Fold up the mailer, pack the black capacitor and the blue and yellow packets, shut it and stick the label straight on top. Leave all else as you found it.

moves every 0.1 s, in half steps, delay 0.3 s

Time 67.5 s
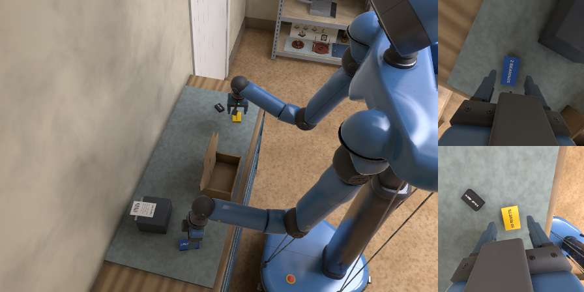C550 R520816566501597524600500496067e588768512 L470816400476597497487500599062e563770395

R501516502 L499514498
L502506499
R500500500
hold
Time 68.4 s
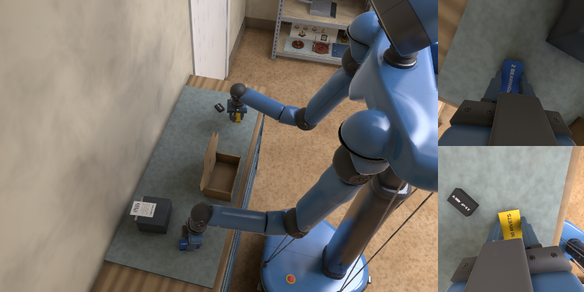C550 R520824566501597525600500497041e588768512 L469824400476597497487500599040e563770395

R502460499 L500460500
R500450500 L500450500
R500452500 L500448500
R500470500 L500468500
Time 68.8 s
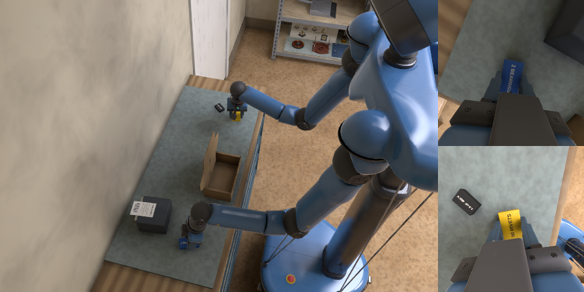C550 R520819566501597525600500497041e588768512 L469819400476597497487500599040e562770395

R500490500 L500490500
R500498500
hold
hold
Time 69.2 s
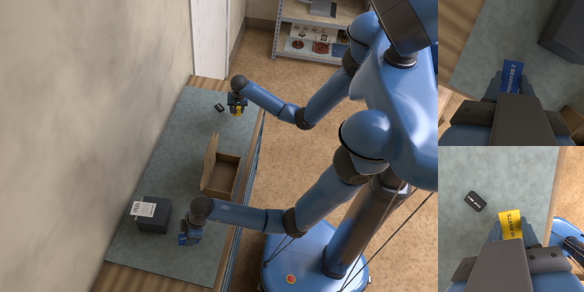C550 R520812566501597525600500497041e588768512 L469812400477597497487500599040e561770395

hold
hold
R503498500
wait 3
R493496472499488498500
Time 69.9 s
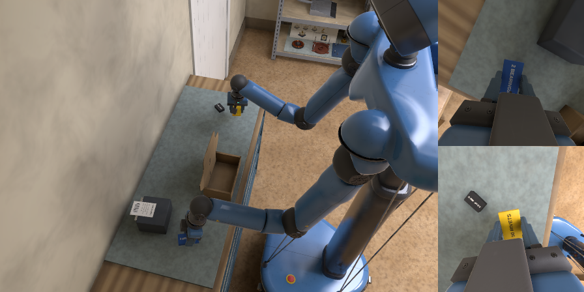C550 R520812566501597525600500497041e588768512 L469812400477597497487500599040e561770395

R486492440499472498500
R481486411499460498500
R480484391496452498500
R481484382496448498500
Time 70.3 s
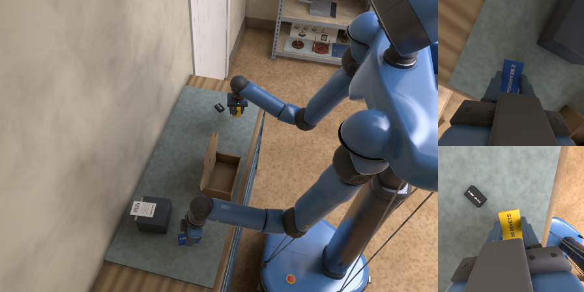C550 R518811558498597524599499511041e589769510 L469812400477597497487500599040e561770395

R482482380495446497500
R486482379493446495500
R489484379492446496500
R484484380493446498500
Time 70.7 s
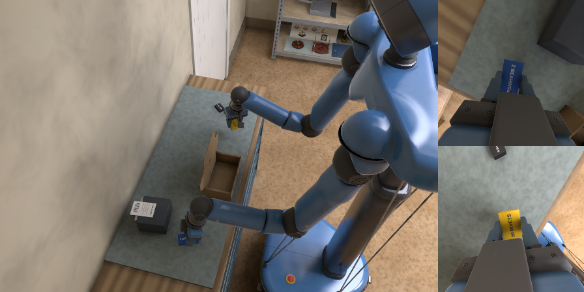C550 R514808535492598520590498544041e593771503 L469812400477597497487500599040e561770395

R477484381497448500500
R470488384500450503500
R465490390499450506500
R458490395501452507500
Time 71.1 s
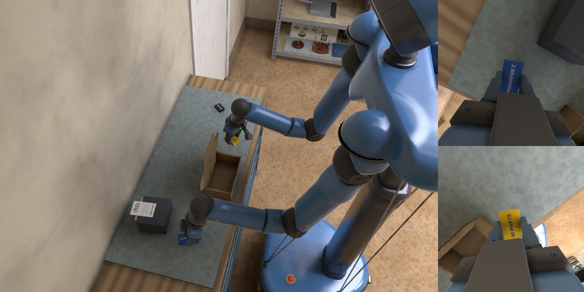C550 R511804508488598513565498576041e594771498 L469812400477597497487500599040e561770395

R459498405501456507500
R468528431499468506500
R483560460499480506500
R492580483
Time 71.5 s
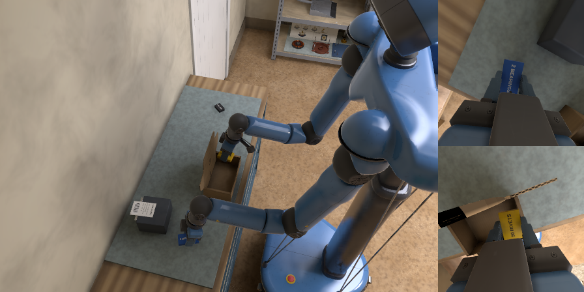C550 R503803485479598508534499594041e590770494 L469812400477597497487500599040e561770395

R498582497
R501562502
R501536502500500500506
R500514500
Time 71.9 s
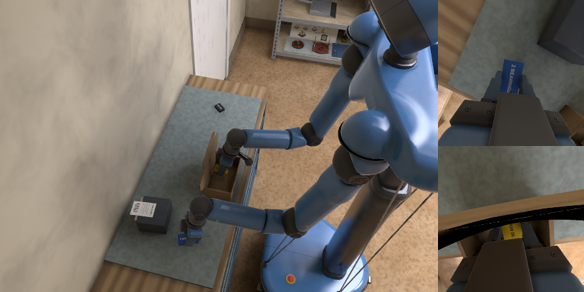C550 R500820480477597506525500597041e592770493 L469812400477597497487500599040e561770395

R500502500
hold
R501500502
hold
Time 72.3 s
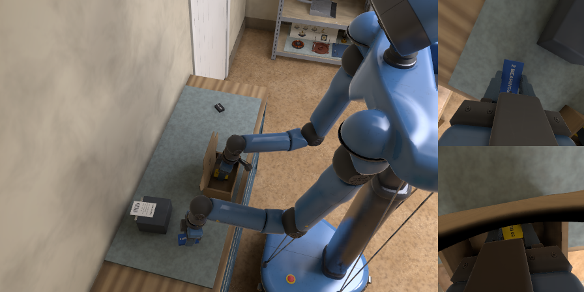C550 R500823479477597506525500597047e592770493 L469812400477597497487500599040e561770395

hold
hold
R498486501
R498470501
R500452500
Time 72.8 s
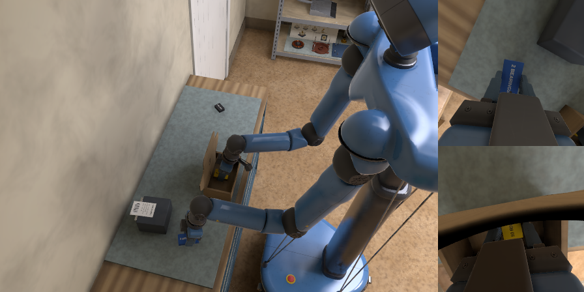C550 R500823480477597506525500597047e592771493 L469812400477597497487500599040e561770395

R501436502
R504422505500502500500
R509422518500504497507 L502498503501502502500
R517454558501510494500 L514494517511508504500
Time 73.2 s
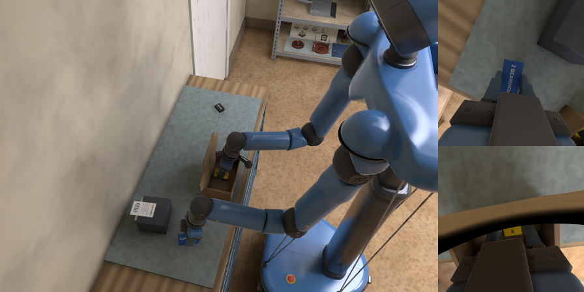C550 R500815480477597506525500597047e591770493 L469812400477597497487500599040e561770395

R523492597501518494500 L527486535522518505500
R526510617499522493500 L546476558532528508500
R524512624499522493500 L562468579536534510500
R518512626502524496500 L570464585523530510500
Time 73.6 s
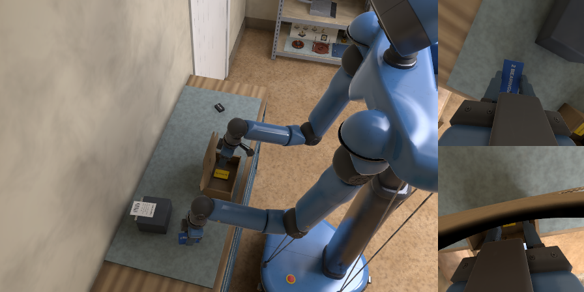C550 R503803489479598507531500595055e591770495 L471812403475597504491494599040e565771395

R510512629503526498500 L572466586503524508500
R498510634503528500500 L565472573480510503500
R488510634504528502500 L551478562461498503500
R484512632502530503500 L539482569458496502500
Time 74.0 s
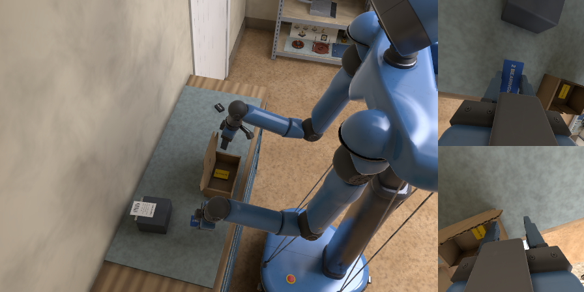C550 R507805516484598510547498588054e592770501 L484805419472592528515476596040e579773394

R483510630504530505500 L532488582464498500500
R483508628504528505500 L524496598479502496500
R486508621504526505500 L514504608492508493500
R488508614502526503500 L505510610505512493500
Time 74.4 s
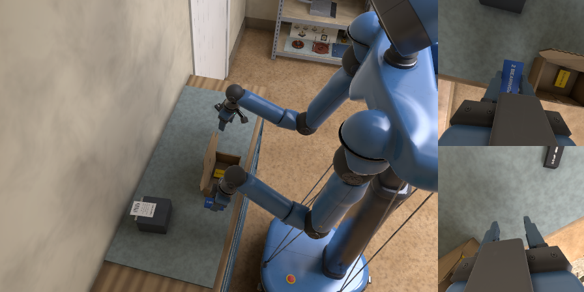C550 R504808545486598514565498576054e584768510 L495800435470595503516502599040e577773399

R489506605502524503500 L501518601512512493500
R492504583501520504500 L499544570512508493500
R495504558501514502500 L499570534509506495500
R496500531501508502500 L499584511
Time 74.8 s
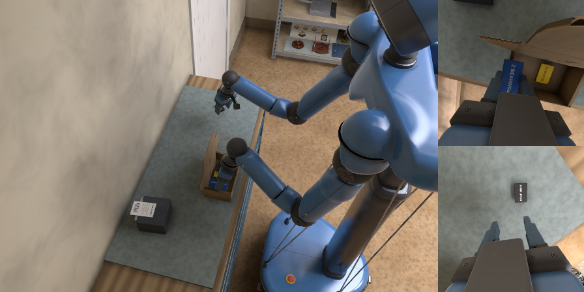C550 R501810571487597518579499561054e576762521 L497802459474597500522506597040e569770409

R499498508 L500582500
L500560497
L500534497501500502506
L500514497
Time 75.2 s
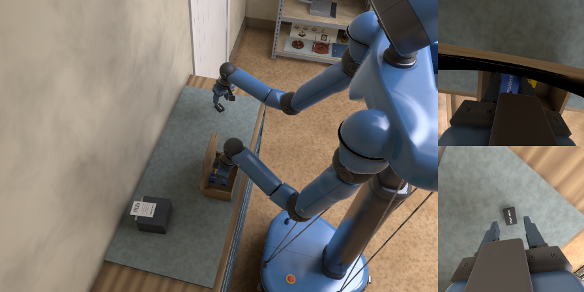C550 R500810582487597520584500554054e574759525 L497817466477597505525501597040e569770409

hold
hold
hold
hold
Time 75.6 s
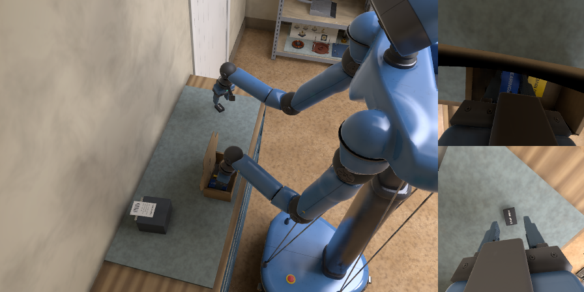C550 R500810582487597520584500554054e574759525 L497823466476597506525501597041e570771408

hold
R496518501
R491538502
R491546502502500499500
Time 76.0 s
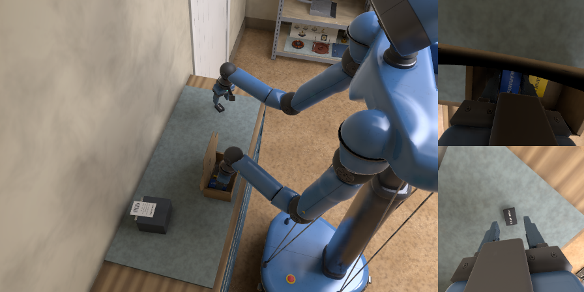C550 R500810582487597520584500554054e574759525 L497824466476597506525500597046e570771408

R494546502502500499491
R498538501
R498528501500500500475
R498514501
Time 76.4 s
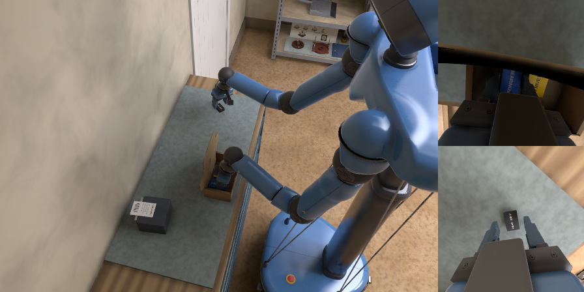C550 R498820582488597521584499554054e572758526 L497824466476597506525500597046e570771408

R500504500
R500502500
hold
hold
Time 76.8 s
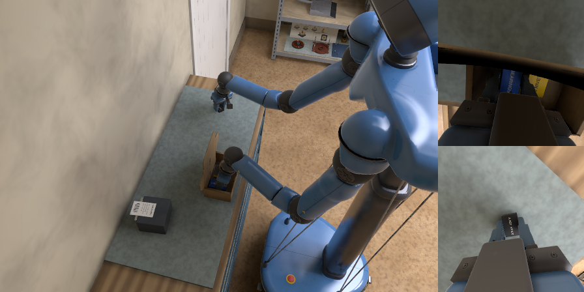C550 R498824583488597521584499554032e571758526 L497824466476597506525500597046e570771408

hold
R501498502
R501492502
R500474500
R502458499
R502450499
R500450500
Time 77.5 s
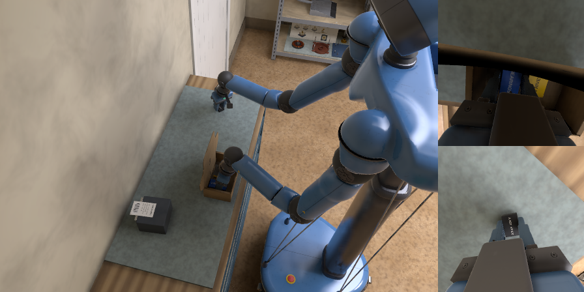C550 R498820583488597521584499554032e572758526 L497824466476597506525500597046e570771408

R500468500
hold
hold
hold
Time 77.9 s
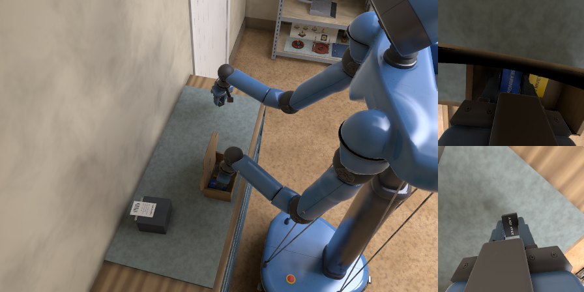C550 R498812583487597521584499554032e572758526 L497824466476597506525500597046e570771408

L500488500502500499500
L498472501
L500454500
L502440499
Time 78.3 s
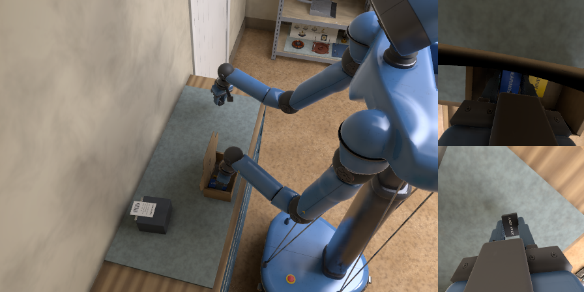C550 R498812583488597520584499554032e572758526 L497823466476597506525500597046e570771408

L502428499
R499498496 L501424494503496498497
R501496472500494500500 L491444476515480490497
R504494441499488498500 L484472457529464482500
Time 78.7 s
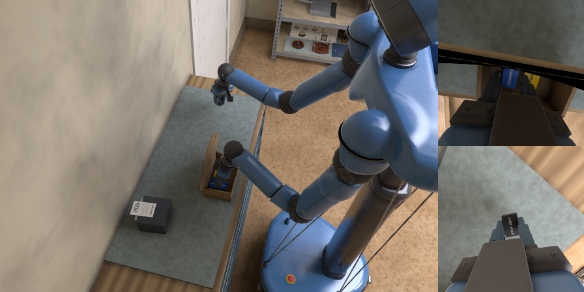C550 R498812583488597521584499554032e572758526 L497810466476597507525499597046e569770409

R507490408498482497500 L481490446537454479500
R508486387496478495500 L481496444537450476500
R512486379495476494500 L482498445536450472500
R514486379495474494500 L484496447535452470497
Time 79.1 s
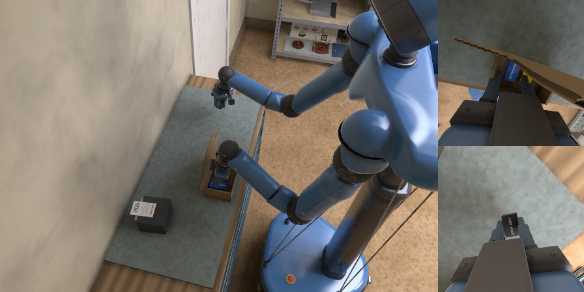C550 R499811567487598518578499563032e575762520 L494802456485596523495476597043e568771405

R519488378496474495500 L488496449532452467500
R522488379495476497500 L493494452530454461500
R524486379495476497500 L493494455528456458500
R523486380496474498500 L491492459529456456500
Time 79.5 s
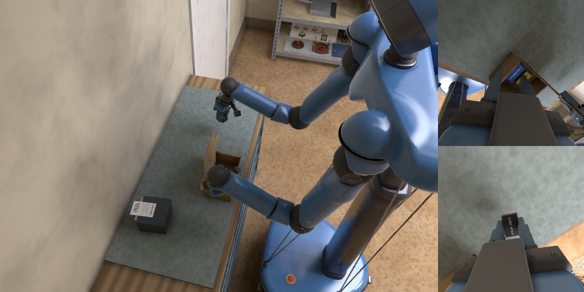C550 R503808544488598514566498575032e583767509 L491801446494590542458459581040e568771399

R514488382497474500500 L484492464529456456500
R504490382500476503500 L478492469529456456500
R491492385499476506500 L472492471532454460500
R482492390499476506500 L465490472533452461500
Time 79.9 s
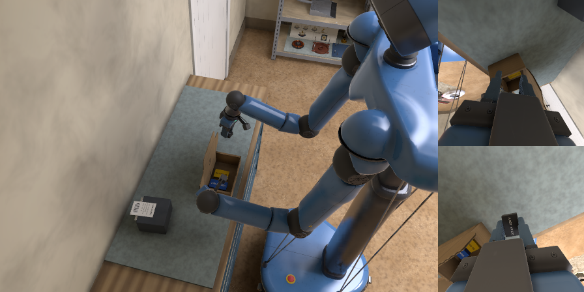C550 R507805518487599509551499586032e591770501 L489800437504578562422464551040e564771395

R476492395501478507500 L459490474532452462500
R472498403502478509500 L457492478530454464500
R475518420501482507500 L462494481526460472500
R480540442501488504500 L470494485520470480500
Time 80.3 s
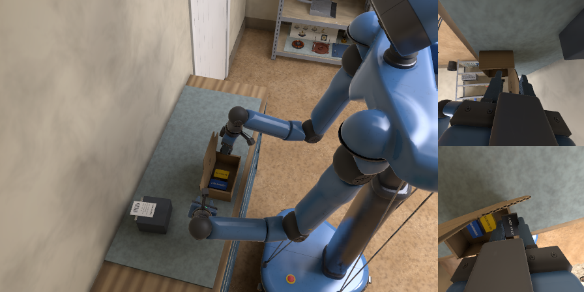C550 R504803493481598507535500594032e591770496 L481798430499559581402484511040e561770391

R489562470501494504500 L485496494511484489500
R497572492
R501556502 L500500500
R501532502500500500506
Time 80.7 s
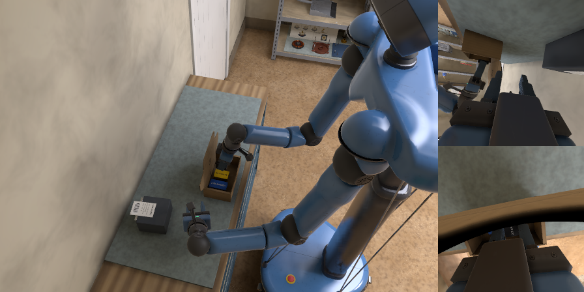C550 R500811480476597507526499597032e591770493 L475797427489547588401501487040e560769389

R500514500
hold
hold
hold
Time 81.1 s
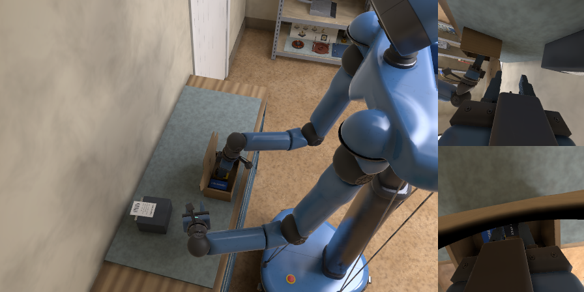C550 R500820480476597507525499597032e592770493 L475797427489547588401500487040e560769389

hold
R500486503497500500500 L500500503
R500470503 L497500505
R500452500 L493498508
R502438499 L492498509
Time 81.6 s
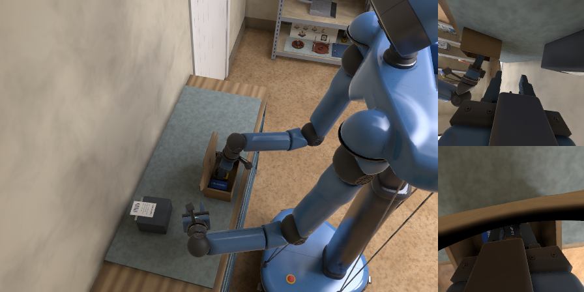C550 R500820480476597506525500597038e592770493 L475797427489547588401500487040e560769389

R503424500 L492500509
R505418503494506499500 L492500509
R505428516476526499500 L492500509
R505444529456546499500 L492498509
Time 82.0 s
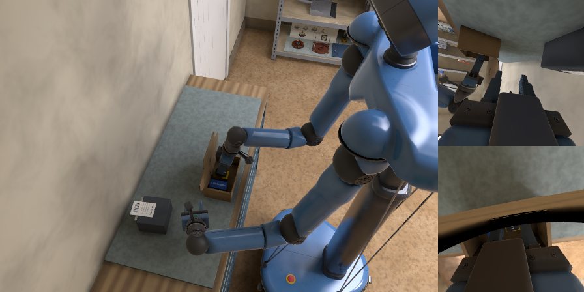C550 R500808480476597505525501597038e590770493 L473797429489547588401500487040e559769389

R507456538446556499500 L492498509
R508462539442556497500 L492500509
R510462538439556494500 L492500509
R511464537439554490500 L491498507
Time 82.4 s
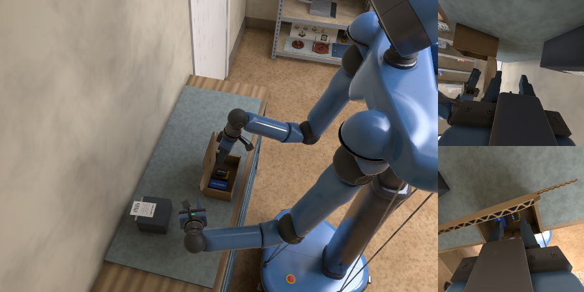C550 R501793484476596489548522585038e589770497 L471797431489547588401500487040e557769390

R512470534436550484500 L491498507
R510474533436548480500 L492500509
R503476536436546474500 L492500509
R493480539437546471500 L492500506498500501500
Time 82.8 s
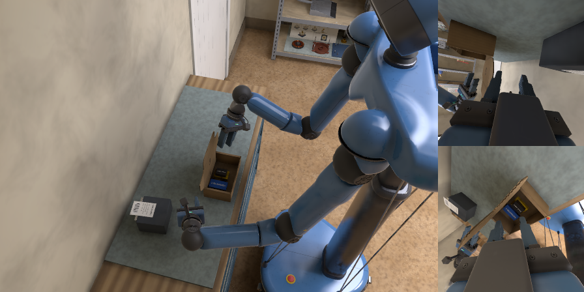C550 R504785494470583453581549534038e591770503 L469797433489547588401500487040e555768390

R485484542437546468500 L493500508
R477488541438546467500 L495500509
R468492533443542466500 L496498508500502500500
R463498514450532468500 L498498507
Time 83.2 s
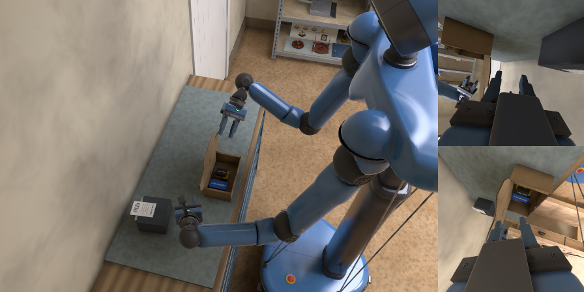C550 R503781501465564431592536487038e591770509 L467797434489547587401500487040e553767391

R466508470470508481500 L499500508500502500500
R473518427491484495500 L497500510500502500500
R476518412500476500500 L498498507500502500500
R477516419501476502463 L498498504500502500500
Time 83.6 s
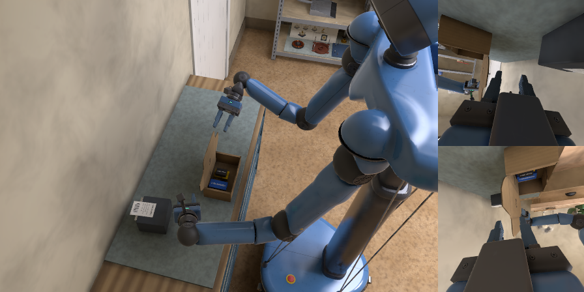C550 R496780506458543420589501454038e587768513 L467797436490547588401500488040e552767391

R485514438501482502500 L499500506500502500500
R491510459500488500500 L499500506
R495504481500494500500
hold
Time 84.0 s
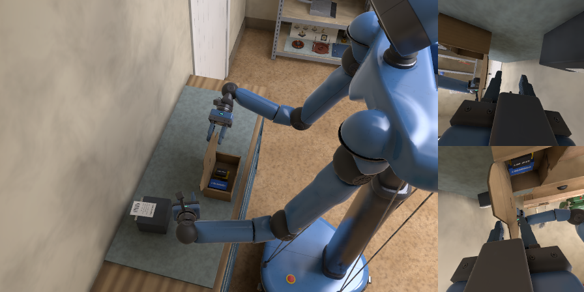C550 R491784487474542413596500471038e580766510 L466797438491547588400500490040e551766391

R502498499
hold
hold
hold
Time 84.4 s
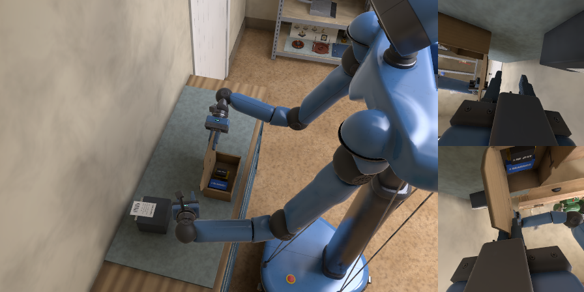C550 R490785485477542412597500474007e579766510 L466797438492547588400500490040e551766391

L504500512500504500500
L509500528502508499500
L512498547502510499500
L518498555500514500500
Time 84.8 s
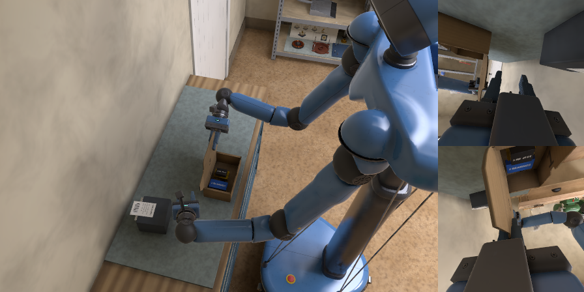C550 R490785484477542412597500474007e579766510 L467797440493547588400500493040e550766392

L533498538500516500500
L545498515500518500500
L553500506501518502500
L556500512501518502500
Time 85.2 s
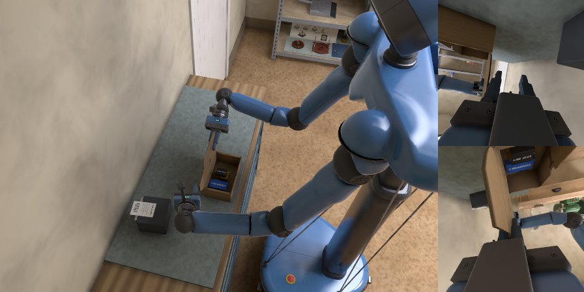C550 R490785484477542412597500474007e579766510 L471797449502547588400501502040e550766395

L549500530500518500500
L540500547499518498500
R496500501 L528500555499518498500
L515500557500516500500
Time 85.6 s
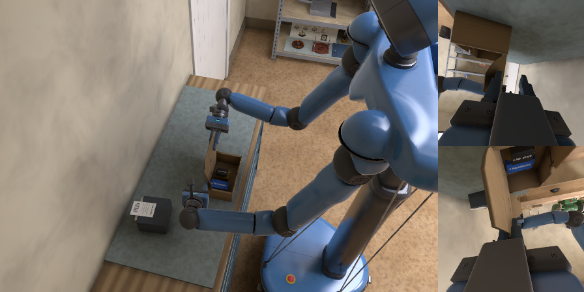C550 R491784484478542412597499476007e579765510 L481796453513547587401500515039e553767396

L512500551501514502500
L516498543500512500460
L510498533500508500500
R500500497500500500533 L500498523502506499500
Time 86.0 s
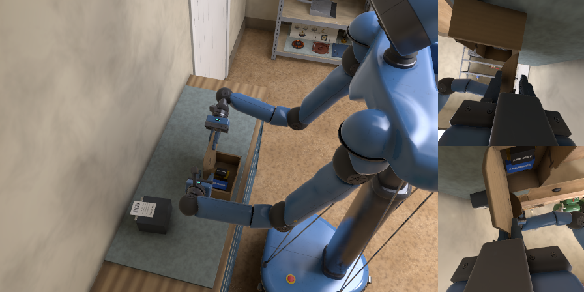C550 R490785485476542412597500474007e579766510 L486797466525547585404500529040e550766400

L499500511
L498500504500500500500
R502500499
hold
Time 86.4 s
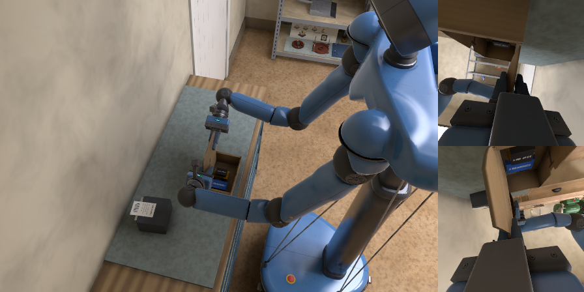C550 R490785484476542412597500474015e579766510 L487796470529546584405501532011e548765402

hold
R500498503
R504496515500506500500
R508492532500514500500
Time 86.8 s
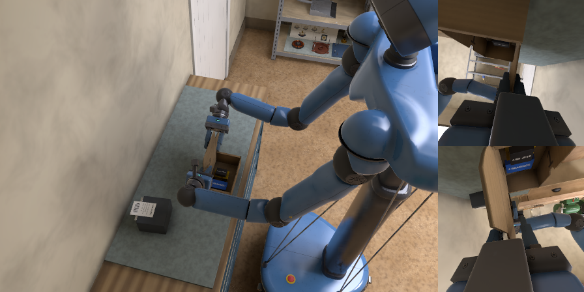C550 R490785484476542412597500474040e579766509 L487796470529546584405500532011e548765402

R518488565500518500500
R525488590500520500500
R521514585506522498500
R511544575509522495500
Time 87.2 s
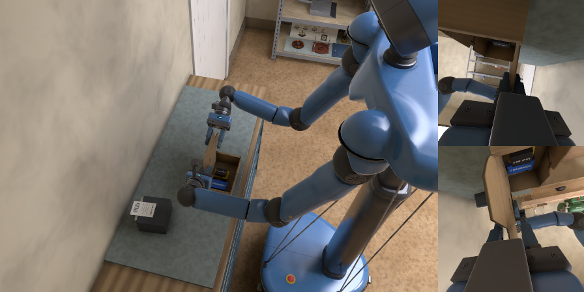C550 R492783492469542415594500466040e583767511 L487796470528546584405500532011e548765402

R493556592506520495500
R476552605503518498500
R462540568501514502500
R458528515
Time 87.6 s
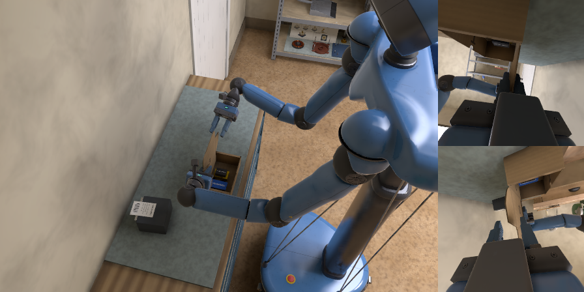C550 R494790512457546423587499451040e587768515 L487796470528547584405500532011e548765402

R472514471502498499500
R490502449502494499500
R514498450500488500500
R534498463500484500500
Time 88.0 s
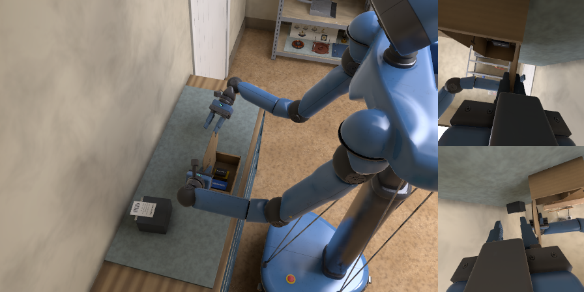C550 R487797518453546425585499447040e581765519 L487796470529546584405501532011e548765402

R541500465500482500500
R537500460500482500500
R525500447500480500500
R508500435500482500500
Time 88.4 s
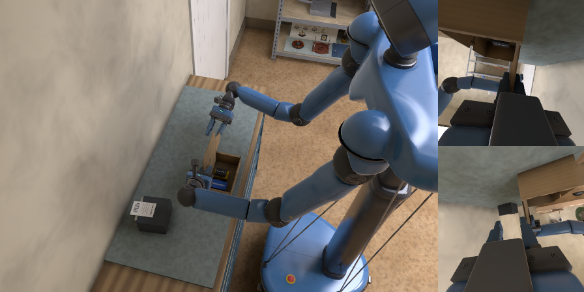C550 R492797509461547421590500456039e584766515 L487796470529547584406500533011e548765402

R490500436500484500500
R482500445500484500500
R487498461498486501500
R497500477497488500461
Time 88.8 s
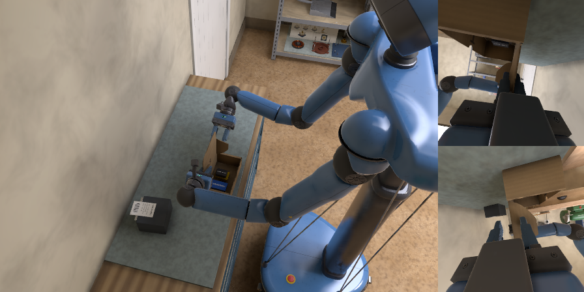C550 R495797497472547416595500468040e583767512 L487796469529546584405500532011e548765402

R495498491500492500500
R493498498500494500500
hold
hold
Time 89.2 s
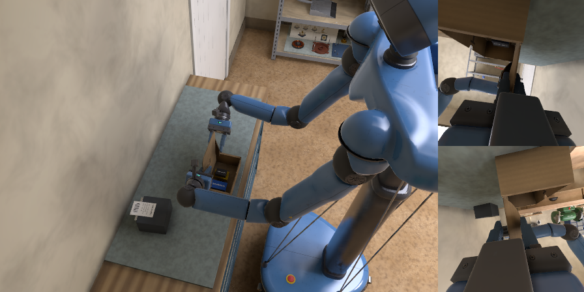C550 R493797491480547414597500477030e579765512 L487796470528546584405500532011e548765402

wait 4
R498500501500502500523
hold
R500500503
hold
